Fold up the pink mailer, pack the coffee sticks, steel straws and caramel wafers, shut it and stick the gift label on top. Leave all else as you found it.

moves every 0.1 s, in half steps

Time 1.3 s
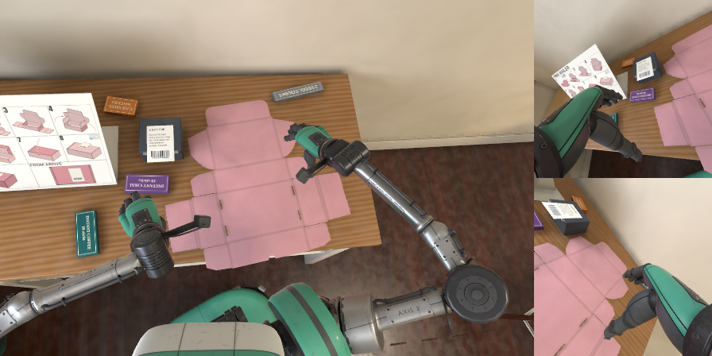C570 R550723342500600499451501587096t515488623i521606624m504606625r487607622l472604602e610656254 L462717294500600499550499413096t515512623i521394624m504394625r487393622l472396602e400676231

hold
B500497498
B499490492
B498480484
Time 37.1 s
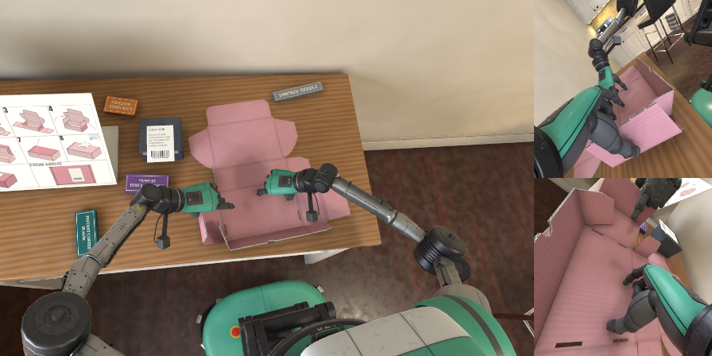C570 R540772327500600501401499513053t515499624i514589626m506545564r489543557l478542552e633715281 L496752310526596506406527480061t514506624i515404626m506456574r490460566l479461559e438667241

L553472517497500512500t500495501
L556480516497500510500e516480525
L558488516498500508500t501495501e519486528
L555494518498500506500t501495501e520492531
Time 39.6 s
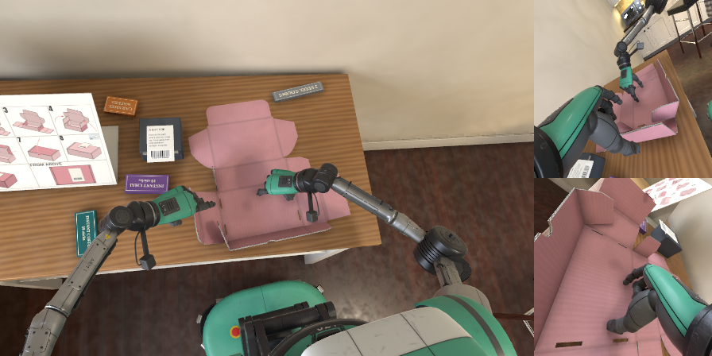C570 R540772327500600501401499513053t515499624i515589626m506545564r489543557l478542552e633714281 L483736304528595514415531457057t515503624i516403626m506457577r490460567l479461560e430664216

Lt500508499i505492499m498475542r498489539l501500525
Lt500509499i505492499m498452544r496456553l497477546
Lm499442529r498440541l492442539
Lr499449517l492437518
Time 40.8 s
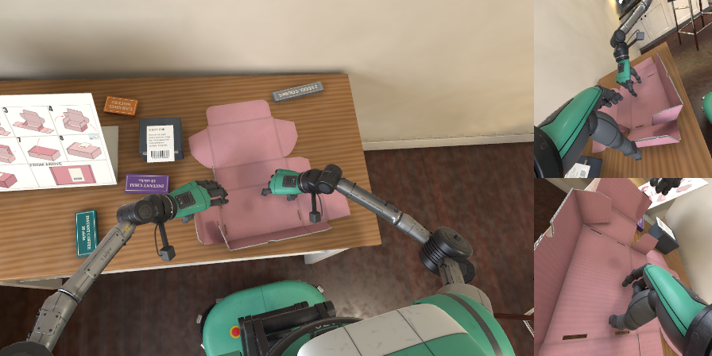C570 R543770327498600501402498519041t515509625i515584626m506545564r489543557l478542552e636714280 L491738308516598508414518452096t515510624i521398625m504396625r487396622l472398603e431663222

R543462504504530514500t501495499i500506499m500499506r500498505l501498504 L581510529486492527500t500488503i500507502m500501501r500505500l500504502e527466582
R546466500504534514500 L577518522490492522500t500497500i500503500m500505500l500501501
R535472502503528511500m500500506 L558518514494494515500m500504500l500502501
R518488501m500500505r500500502l500500502 L527512508m500504499r500501500
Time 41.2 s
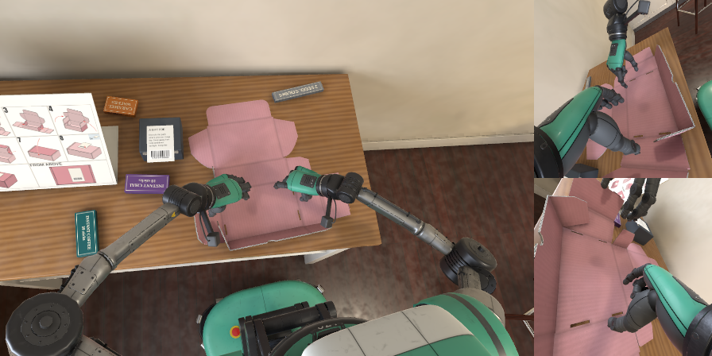C570 R551764328490599505408489539049t515503624i515590625m506544571r490541562l479540556e648712273 L505741312502600501415502447088t515504625i521402626m504400625r487400622l472400605e438656239

R504498501t500499500m500499504r500500502l500500502 Lt500494501i500503500m500501500
Rm500499503 L498502499t500501500i500499500m500501500
Rr500500502l500500502 Lt500501500i500499500
Rr500500502
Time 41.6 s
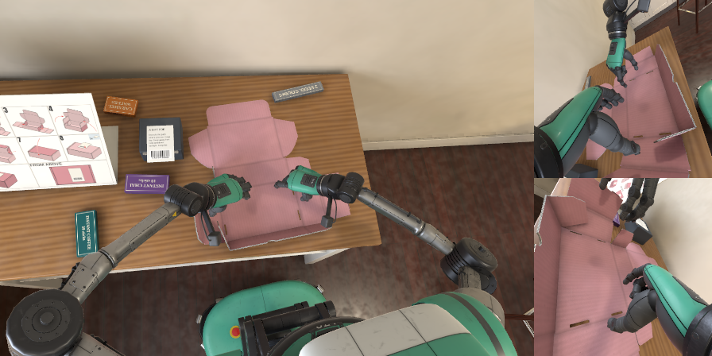C570 R551764328490599505408489539049t515503624i515590625m506543574r490541564l478540558e649711273 L505741312502600501415502447087t515504625i521402626m504401625r487401622l472401605e438655240

R502498499 Lt500501500i500501500m500501500r500501500l500498499
R513486499501510504500l501500501 L526512503499500502500t500498500i500501500r500503500l500502501
R529468500503526511500r500499501 L557530510497500503500t500489501i500505501m500503500r500505500l501504502
R548466499504536514500 L567544513t500498500i500502500m500503500r500503500l501500500
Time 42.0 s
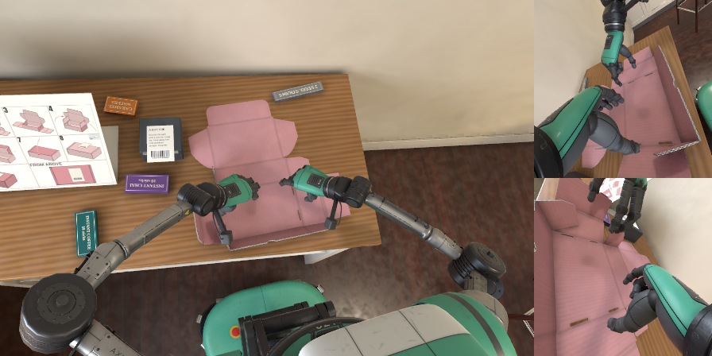C570 R555759328486599508415484549049t515503624i515590625m506543574r490541566l479540559e653710270 L512745313500600500415500447080t515499625i521405626m504403625r487404622l472403606e442654246

R559474498504538516500l500499501 L557548510499500502500t500497500i500502500m500502500r500505500l500503501
R560486494504536516500 L542552506t500488500i500507500m500504500r500504500l500504502
R559494490502532515500 L527556506t500500499i500501500m500503500r500503500l500502501
R557500489502532515500 L515562504t500499499i500503499m500505500r500504500l500505502
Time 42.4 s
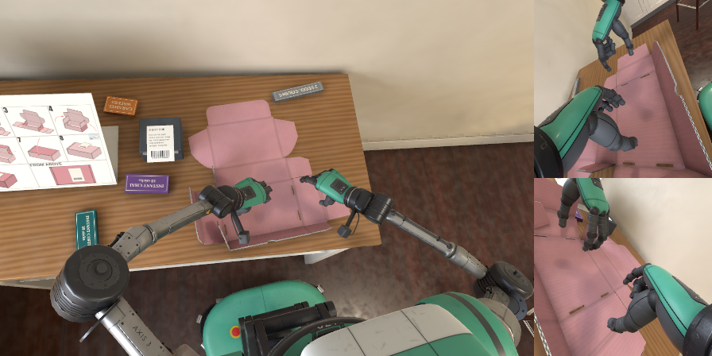C570 R568756327478596515432474569049t515503624i515590625m506543574r490540566l478539560e664707258 L521757315500600500415500447071t515494625i521409626m504407625r487408622l472405607e450657257

R559502490503532513500 L508564502t500501499i500502499m500505500r500504500l500503501
R560504486503532513500 L504566501t500496500m500505500r500505500l500504501
R557508481503534513500 L504566501i500504500m500505500l500504501
R550518469503534511500 L502546501t500492500i500505500m500502500l500503501
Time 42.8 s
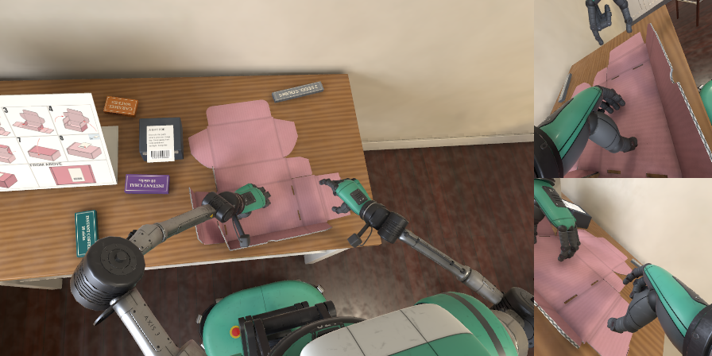C570 R580757324473593523454466582049t515503624i515590625m506543574r490540566l478539560e670705244 L522771315500600499415499447064t515492624i521413625m504413625r488413622l472411609e454665261

R544528456504534509500 L500520500t500501500i500502500
R539538442502536507500 Lt500501500i500501500m500501500
R537546434503536505500
R527536449501526502500 Lt500502500
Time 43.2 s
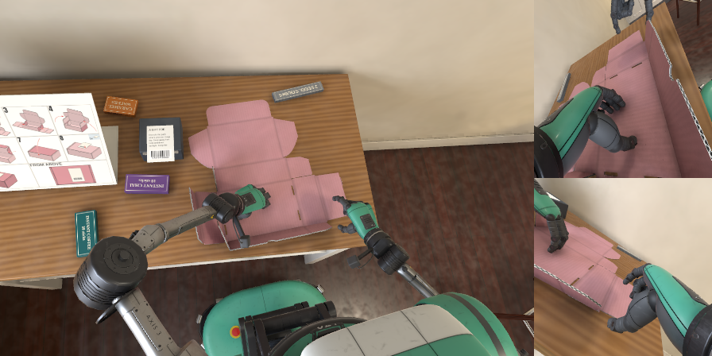C570 R588764311474591531477463590049t515503624i515590625m506543574r490540566l478539560e663713216 L522772315500600500415500447061t515490624i521415625m504414625r488414622l472412609e455667262

R513518477500512500500 Lt500503500m499501500
R501504496500504500500 L498502499
R499502502
hold
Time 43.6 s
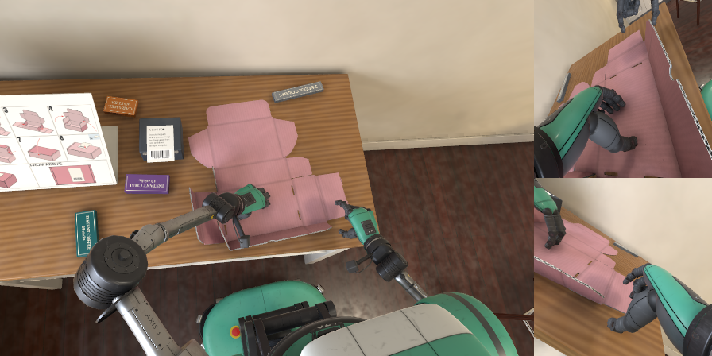C570 R588765310475591532480462590049t515503624i515590625m506543574r490540566l478539560e659715209 L522772315500600500415500447062t515492624i521415625m504415625r488414622l472412609e455667262

hold
L498506499t499502500m500500501
L498512499
L498518499t499502500
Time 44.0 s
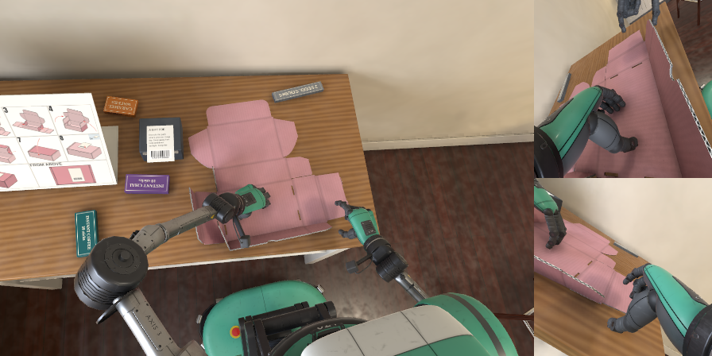C570 R588765310475591532480462590049t515503624i515590625m506543574r490540566l478539560e659715209 L522772315500600501415500447063t516493624i521415625m504416625r488414622l472412609e455667262

L497524497t499501500m500499501
L495528496m500498501
L493530496t499499500m500497501
Lt498498500m500496501
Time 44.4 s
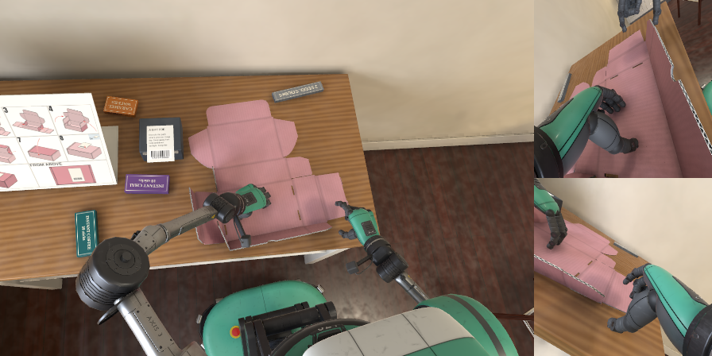C570 R588765310475591533480462590049t515503624i515590625m506543574r490540566l478539560e659715209 L522772315500600501415500447063t516495624i521415625m504417625r488414622l472412609e456667262

L493530494t498497500m500495501
Li500499500
Lt498496501i500499501m499494502
hold
R482506505 L495532495t497495501i499498501m499493502
R459512505 L495534495
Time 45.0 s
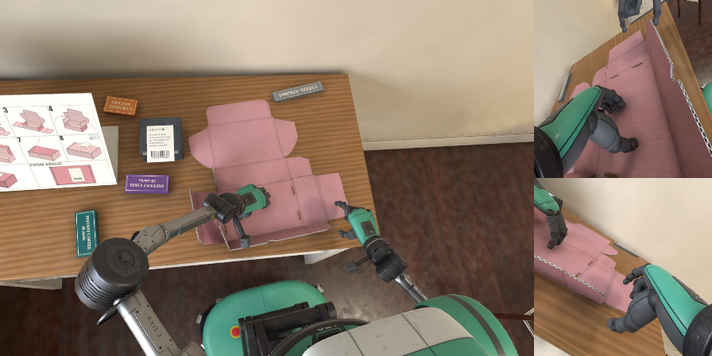C570 R587766310475591533480462590049t515503624i515590625m506543574r490540566l478539560e658716209 L522772315500600501415501447063t516494624i521415626m504417625r488414622l472412609e455667262

R446516506 Lt497495500m499492501
R444516507 Lt498494500m500492501
R455502527496500499500 Li500498500m500492501
R470482554492500498500 Li500498500
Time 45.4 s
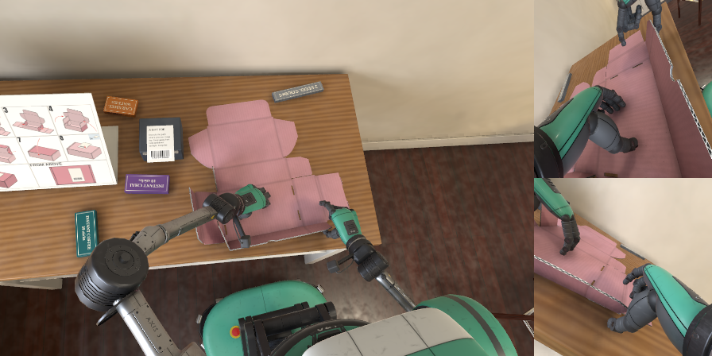C570 R576768311475592532480463591049t515503624i515590625m506543574r490540566l478539560e650724212 L522772315500600501415501447064t515493624i521415626m504415625r488414622l472412609e455667262

R471472567488500499500 Lt497494500m500493501
R461476564486500498500
R447478549484500498500e468526584 L495534496t497493500
R434480533485500496500
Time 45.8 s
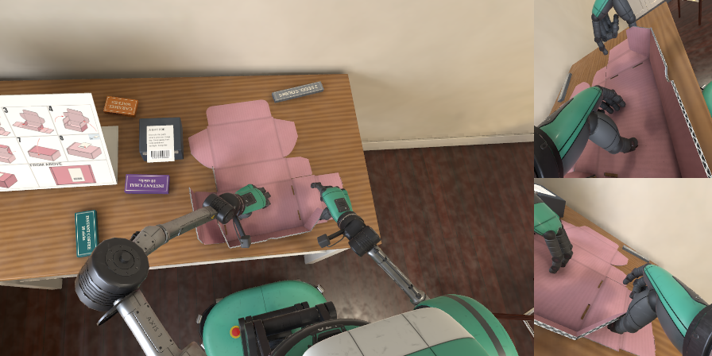C570 R568763323477595523480472594051t514501624i515590625m506543574r490540566l478539560e646729230 L522772315500600501415501447064t515494624i521415625m504414625r488414622l472412609e455667262

R430486512485500496500t501502501
R430496491484498498500 Lt497492500
R435508473484500498500t502502501 Lt497492501
R442518463484500498500
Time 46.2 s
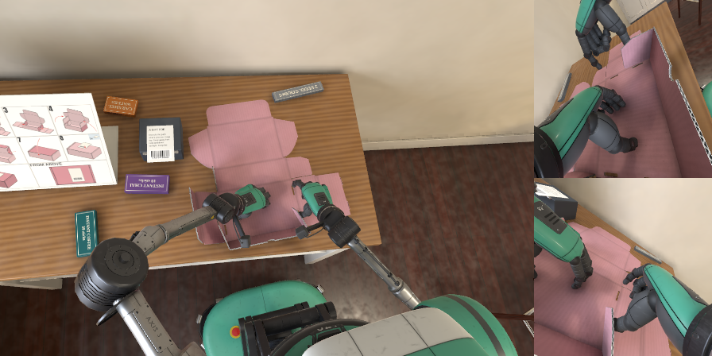C570 R554761321480597513479483596049t513503625i515590625m506543574r490540566l478539560e634734238 L522772315500600501415501447064t515493624i521414625m504414625r488414622l472412609e455667262

R462518473488500497500t503501500
R484510489 Lt497493500m500495501
Lt499494500i500502500m500500501
Rt502498500 Lt500489499i500505500m500503500
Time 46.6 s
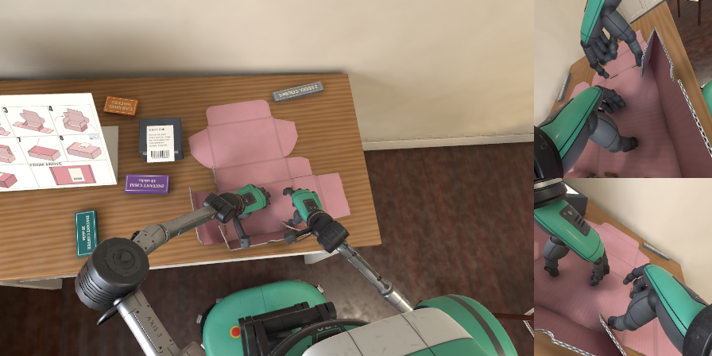C570 R549763316481598508478488597047t515505625i515590625m506543574r490540566l478539560e629736237 L522772315500600500415500447064t516493625i521414625m504414625r488414622l472412609e456667262

Lt500483499i500508500m500504500
Rt501497500 L495532495t500484499
R498504506 Lt500486500i500505500m500502500
R498504508 Lt500490500i500503500m500501500
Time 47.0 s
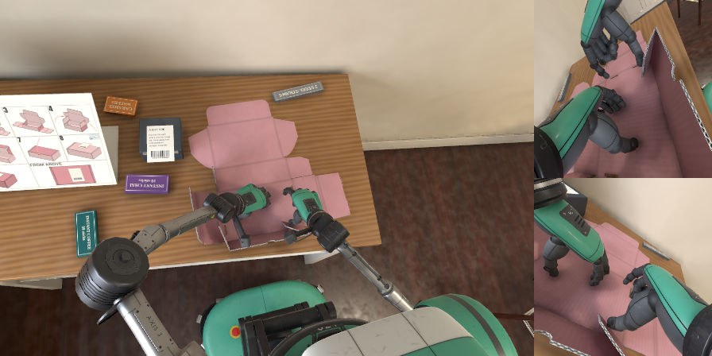C570 R549764316481598508478488597048t516504625i515590625m506543574r490540566l478539560e630736237 L522772315500600501415500447064t516494624i521415625m504416625r488414622l472412609e455667262

R498504508 Lt499492500i500502500
Rt500498499 L493534494t499493500m500500501
Lt499494500i500501500
hold
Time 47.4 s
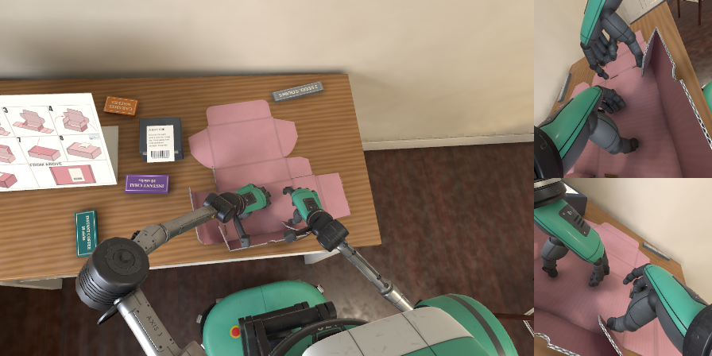C570 R549764317481598508478488597049t516503624i515590625m506543574r490540566l478539560e629736237 L522772316500600501415500447064t516495624i521416625m504416625r488414622l472412609e455668262

Rt499499500 Lt499495500m500499500
Rt499499500 L493532494i499500501
R500494508501498498500 L493534494
R500464521507490490500
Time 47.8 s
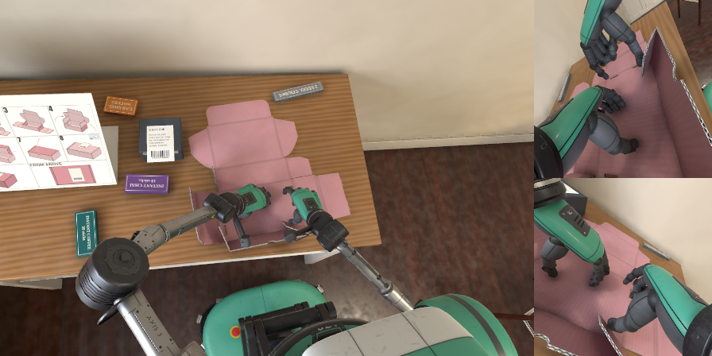C570 R549763317481598508478488597049t515503624i515590625m506543574r490540566l478539560e629736238 L522772316500600501415501447064t516495624i521416625m504416625r488414622l472412609e455668262

R503438534513480483500 Lt499495501
R507436535513474483500 Lt499496501
R515452529508472486500t500501499i500498498 Li500499500
R521474521505468491500t500505500i500497500
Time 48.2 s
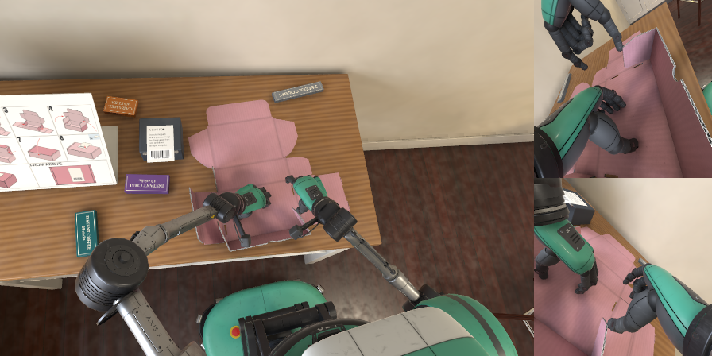C570 R552751323491599514460483590049t515502624i515590625m506543574r490540566l478539560e632733248 L523772316500600501415501447065t516495624i521416625m504415625r488414622l472412609e455668262

R525492513503464497500t500510500i500491500m500500498r500500498l501501498
R528502510501462498500t500501499i499499497m500501500r501500500l501500500
R531504509500464500500t500501494i500500494e567458519
R531506509500464500500t500505500i500496500m500501500r500501500l500499500e565454518
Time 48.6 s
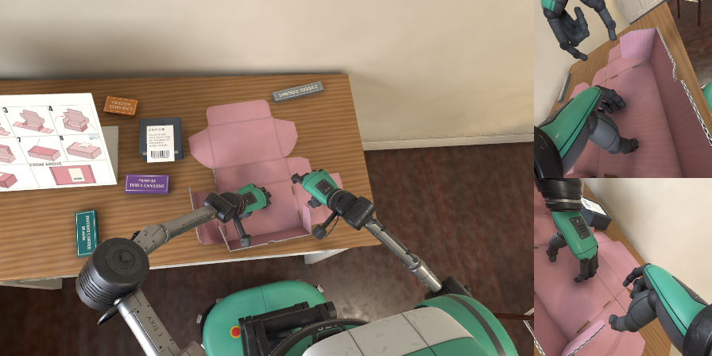C570 R558750325489598514437483576042t515507622i515585622m506544574r490540566l479539559e645726253 L523772316500600500415500447065t516495624i521416625m504415625r488414622l472412609e455668262

R529506506498462501500t500498499i500500497m500500501r500500501l500500501e558454516 Lt499495500
R529506508498462501500t500500495i500500496l500501500
R530506511500464500500t500504497i500498499m500499500r500499500l500501500
R533508509500464500500t501517495i502486499m500500497r500500497l500500498
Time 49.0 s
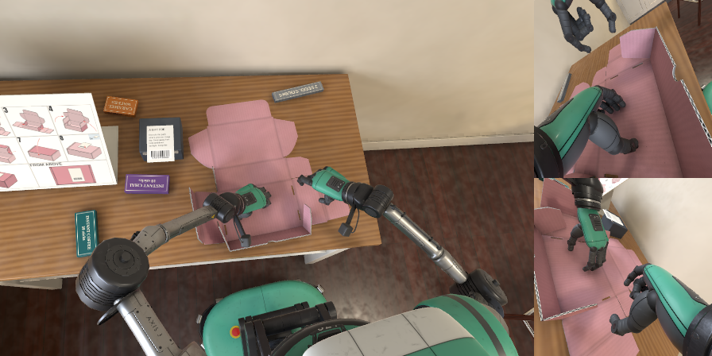C570 R564751325486598510419483555039t515510618i515584618m506544574r490540566l479539560e656716256 L522772316500600501415501447065t516495624i521416625m504415625r488414622l472412609e455668262

R533510509498462499500t500502494i500498495m500499500r499500500l500499500
R534514512498462499500t500502499i500498498m500500499r500500499l500500499
R535518514498464501500t500505499i500495498m500500497r500501498l500501498 Lt499496501
R537524515498464501500t500498495i500502495m500500501r500500501l500500501
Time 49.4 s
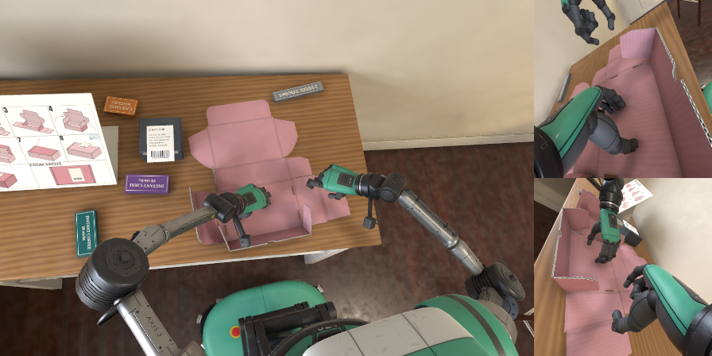C570 R572753326483598505407483531028t515517616i516577617m506544572r490540564l478539558e661709259 L522772316500600501415501447065t516495624i521416625m504415625r488414622l472412609e455668262

R539526515500462500500t500500498i500500498m500500501r500500501l501500500
R541528518500462500500t501506498i501495498m500500499r500500499l501500499
R541530518498462499500t500498495i500501495m500500501r500500501l500500501
R541532516499464498500t500499498i500502499m500500501r500500501l500500501 Lt499495501i500500501
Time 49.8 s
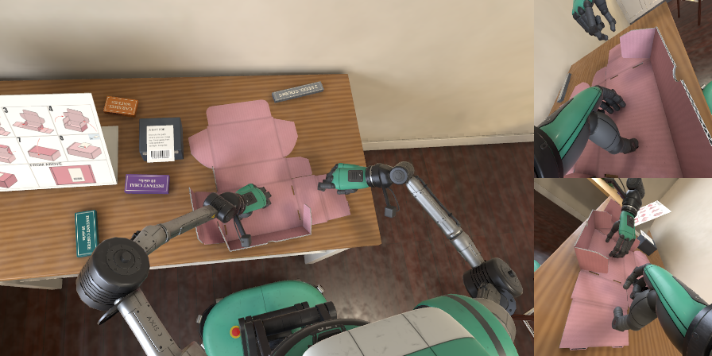C570 R581758329482598500402482505022t516521612i516572613m506543572r490540564l479539558e659709262 L523772316500600500415500447065t516495624i521416625m504415625r488414622l472412609e456668262

R541538516501466498500t499504497i500497498m500500499r500500499l500500499 Lt499494500
R548554514501470496500t500498499i500503499m500500501r500500501l500500501
R547568511500476494500t500505498i501494496m500500499r500500499l500500499 Lt499490500i500502500m500501500
R533572507500484494500t501495497i500505497m500500502r500500502l500500501
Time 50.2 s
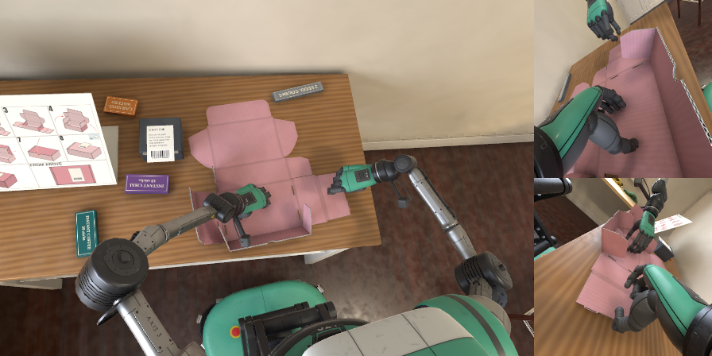C570 R591769331484599497403484483024t516520609i516575609m506543573r490540565l479539559e655711266 L522772316500600501415501447064t516495624i521416625m504415625r488414622l472412609e455668262

R515564504499490496500t500501499i500498498r500501500 Lt499492500i500501500
R505536504t500496498i499504499r500500501 Lt499493500
R501512504501500498500 Lt499494501i499500501m500500501
Rt500496500
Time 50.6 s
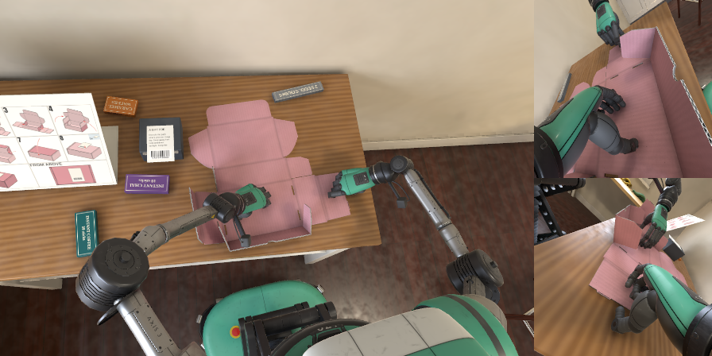C570 R594776331486599497403486478025t516520606i516576607m506543574r490540566l478539559e652713267 L522772316500600501415501447064t516495624i521416625m504415625r488414622l472412609e455668262

Rt500495501 Lt499495501m500500501
R499508504
R489508503t500495501 Lt499494500
R481506503t500495500 Lt499492500i500501500
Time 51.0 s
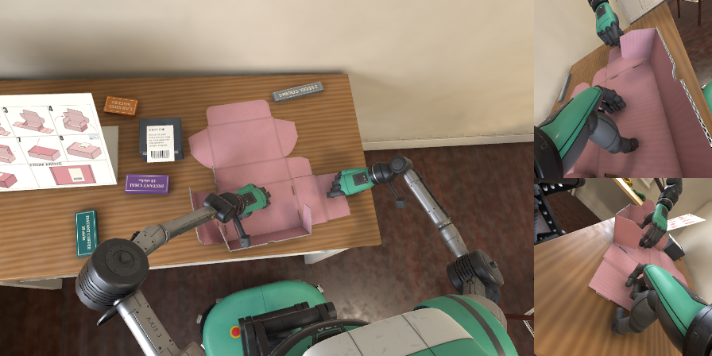C570 R593776331487599497403486479028t516517607i516577607m506543574r490540566l478539559e652713267 L522772316500600501415501447064t516495624i521416625m504416625r488414622l472412609e455668262

R482506503498498501500t500496500
R489506503
R491504502t499499500 Lt499493500
R491504502 Lt499494500
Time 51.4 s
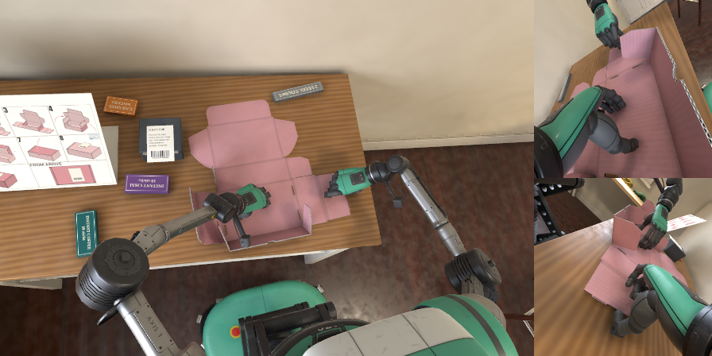C570 R591776331487599497404486478032t516514607i516577607m506543574r490540566l478539559e651713268 L522772316500600501415501447064t516495624i521416625m504416625r488414622l472412609e455668262

R489504501t499501499 Li499500500
R489504501 Lt499495500
R489504501t500502499
Lt499495501
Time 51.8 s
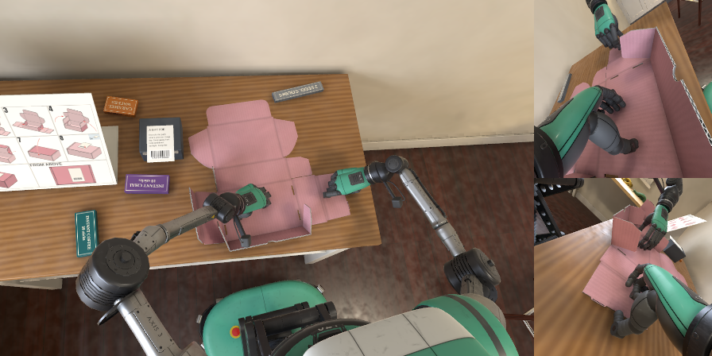C570 R590776330486599497404486478032t516514607i516577607m506543574r490540566l478539559e651714268 L523772316500600501415501447064t516496624i521416625m504416625r488414622l472412609e455668262

R489502501t500503498
Li500499501
Rt500504498
Rt499504498
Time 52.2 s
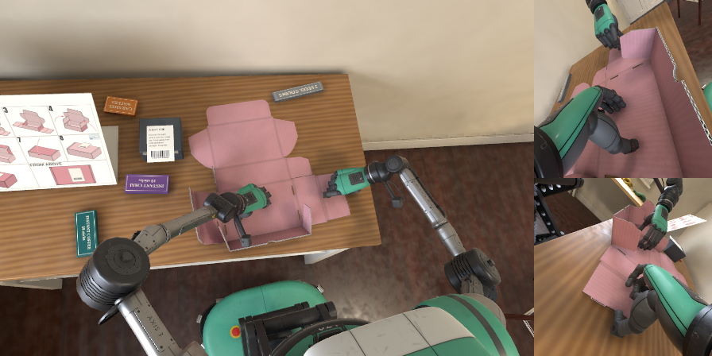C570 R590776331486599497404486478031t516514607i516577607m506543574r490540566l478539559e651714268 L523772316500600501415501447064t516496624i521417625m504417625r488414622l472412609e455668262

Rt499504498 Li500498500m500498500
Rt499505498 Lt499495500
R495496503
R485478500498500506500
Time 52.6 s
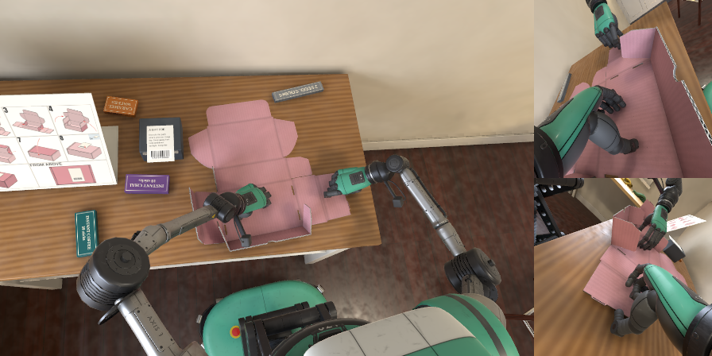C570 R591775331486599496404486478029t516516607i516577607m506543574r490540566l478539559e651713268 L523772316500600501415500447064t516496624i521416625m504416625r488414622l472412609e455668262

R474460497496500513500t499504497
R468452495495500519500
R465452492494500523500t499506496
R462456494493500525500
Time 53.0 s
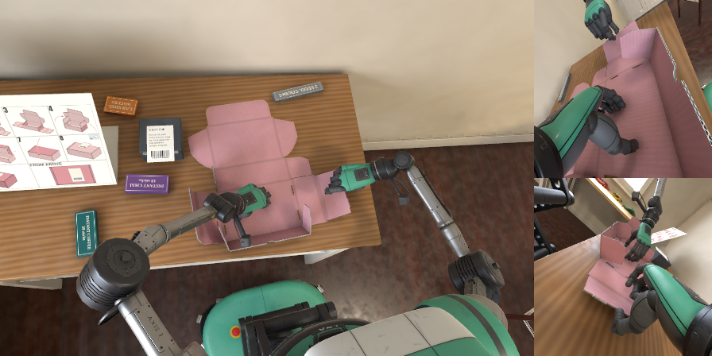C570 R587764330473596494406472479028t516518606i516577607m506543574r490540566l478539559e652713267 L523772316500600501415500447065t516496624i521417625m504416624r488414622l472412609e455668262

R457464492493498525500
R455472491491500524500
R458480492491500524500t499497502i499503503
R469488498494500521500t500494503
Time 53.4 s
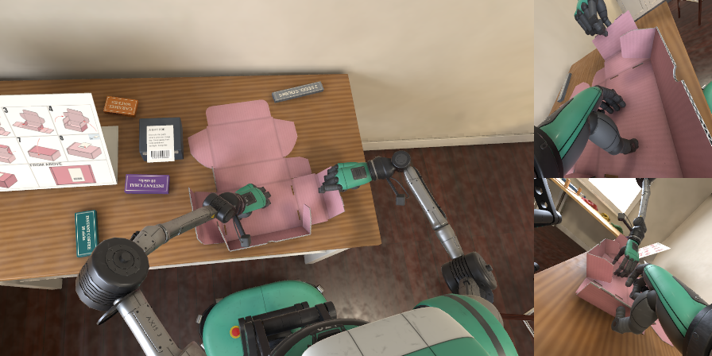C570 R578758328456589490413455480027t516519606i516579609m506543574r490540566l478539559e650715266 L522772316500600501415500447065t516496624i521416625m504415624r488414622l472412609e455668262

R479498500496500515500t499494503
R487508503497500510500t498493506i499503504
R489514503t499495504i500501501
R491518504t497492509i500505507
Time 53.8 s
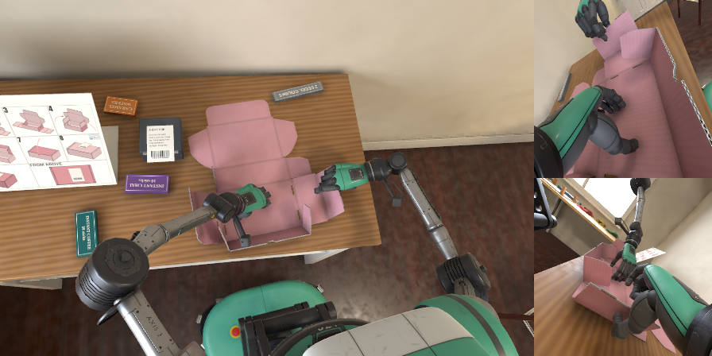C570 R575759327451587489416450480038t514510612i515582612m506543574r490540566l478539559e647718266 L522772316500600501415500447065t516496624i521416625m504416624r488414622l472412609e455668262

R489520503i500503504
R489524501t498495508i500505508
R489524501t499502503i500502503
R487526501t501503505i500502507
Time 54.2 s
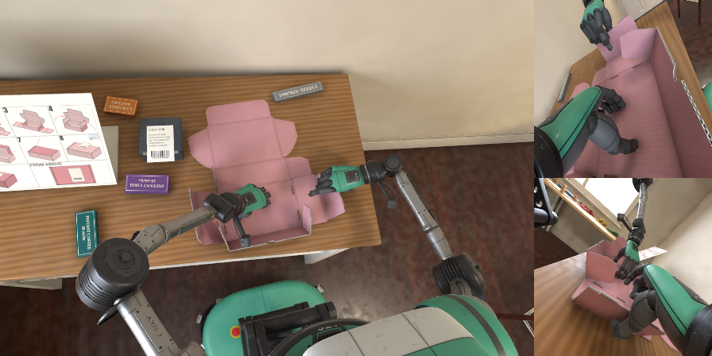C570 R574763327451587489416450480047t512503620i515587620m506543574r490540566l478539559e646719266 L522772316500600501415500447065t516496624i521416625m504416624r488414622l472412609e455668262

R485526500t498506504i500503505
R489518501t503506504
R493504502t504505502
R487486503500500494500t505503501i500502500
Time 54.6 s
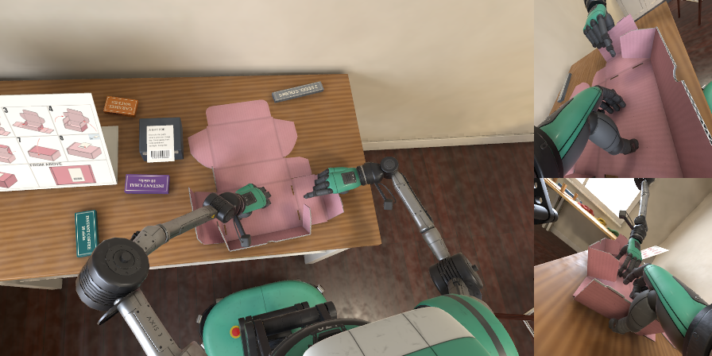C570 R572765327452587489415450481049t513503624i515590625m506543574r490540566l478539559e644720266 L522772316500600501415501447065t516496624i521417625m504416624r488414622l472412609e455668262

R480470498502500486500t506502501
R470460496503500480500t506501501i500503501
R462454494505500476500t504504501
R457454492505500476500t503503501i501502500e511478520
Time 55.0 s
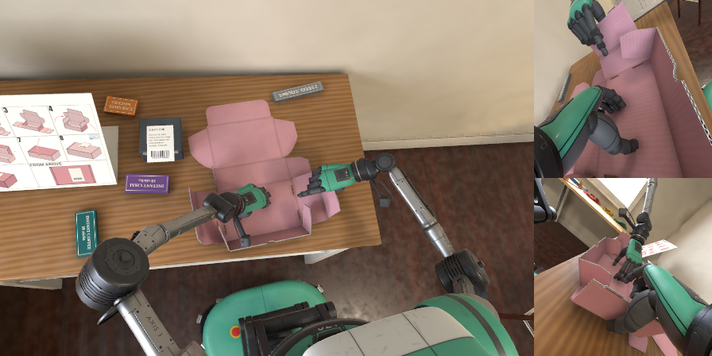C570 R567757326466594492409465479054t517499624i515594626m506543574r490540566l478539559e646717268 L522772316500600501415501447065t516496624i521417625m504416624r488414622l472412609e455668262

R453456491505502481500t501504501i500502500
R451462490505502483500t501503501
R446466491502500484500
R444470493501500488500t499502500
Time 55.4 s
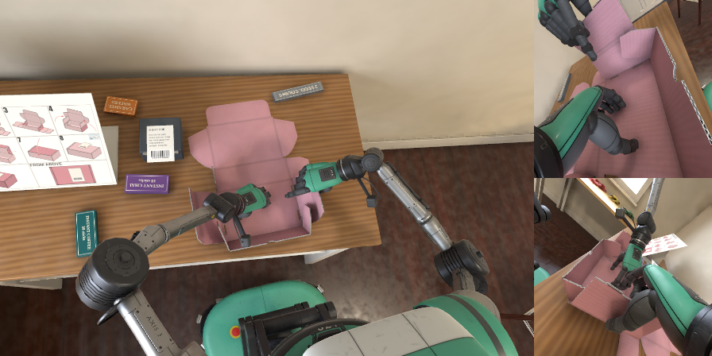C570 R557749323478597495405478478055t517500625i515596626m506543574r490540566l478539559e645714273 L522772316500600501415500447065t516496624i521416625m504416624r488414622l472412609e455668262

R448476494503500490500
R468488497t498501500
hold
Rt499501500
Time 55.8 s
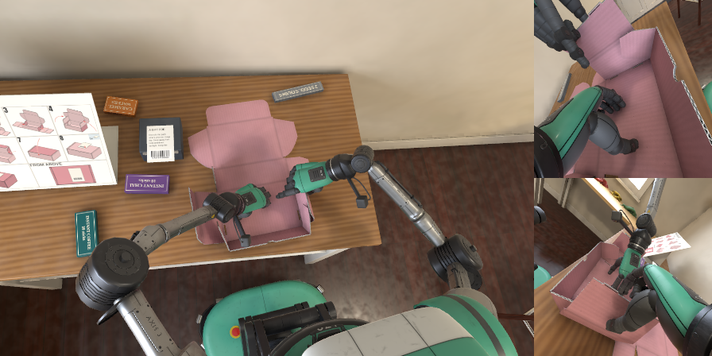C570 R551746322481598496404481478056t516499624i515596626m506543574r490540566l478539559e641714276 L522772316500600501415500447065t516496624i521416625m504416624r488414622l472412609e455668262

Rt499501500
R507504506
R532510513496500505500t498501500
R557512518495500511500
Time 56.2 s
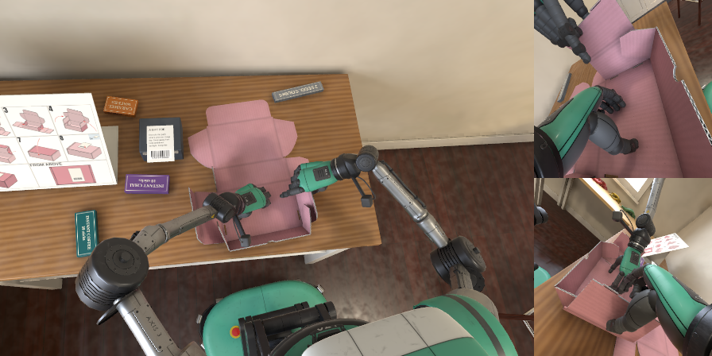C570 R556747323479598495405478478056t515499624i515596626m506543574r490540566l478539559e643714275 L522772316500600501415500447065t516496624i521416625m504416624r488414622l472412609e455668262

R565500520496500515500
R559480519495502519500
R553466513495508517500t500500501
R545464509497514512500t501499501
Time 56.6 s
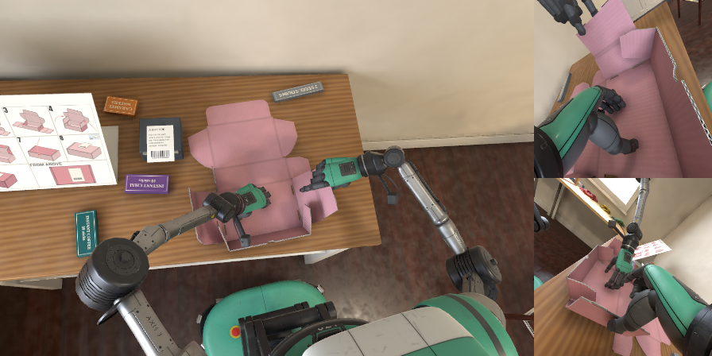C570 R568741325466594494408465483056t514499625i515596626m506543574r490540566l478539559e651712269 L522772316500600501415501447065t516496624i521416625m504416624r488414622l472412609e455668262

R541470503498524501500t501499500
R535478502497530495500t501501500i501499500
R525490507500524492500t501508501i501492501m500500499r500500499
R514500516500516492500t500501500i500499500m500500501r499500500
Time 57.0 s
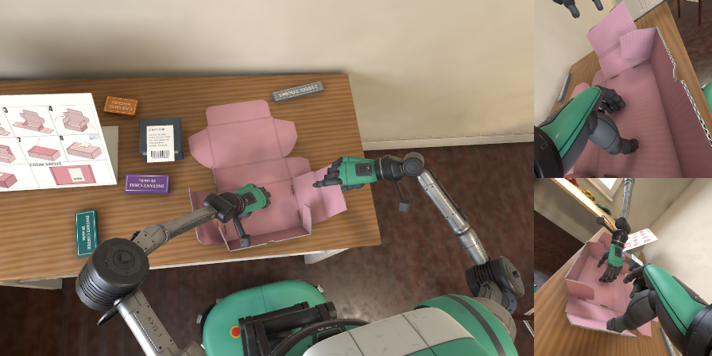C570 R575737326469595500405469500051t515502625i515592626m506543574r490540566l478539559e660708263 L522772316500600501415501447065t516496624i521416625m504416624r488414622l472412609e455668262

R501510527500506494500t500501500i500499500m500500501
R492518537500500494500t500509500i500491500m500500498r500501498l501500499
R488522542500496494500t500499499i500500499m500500499r500500501l500500501
R490524543499494496500t500501499i500499498r500500501
